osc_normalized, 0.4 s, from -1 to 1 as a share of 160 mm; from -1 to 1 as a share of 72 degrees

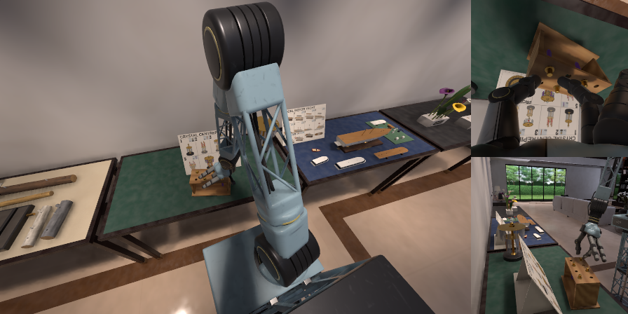R 556 40 186, 35 7 -94, -8 100 5, 31, tips 0 -28 176, 30 125 157, 0 26 178, -30 125 157. Base. Head -22 48. Camera 13 174 964, 62 -25 -74, -38 -93 0

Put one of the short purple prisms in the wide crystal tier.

[0.007, 0.003, -0.083, 0.000, 0.000, 0.000, 0.74, 0.000, 0.038, 0.000, 0.000, 0.000, 0.000, 0.000, -0.032, 0.000, 0.000, 0.000, 0.000, 0.000, 0.000, 0.000, 0.000, 0.000]
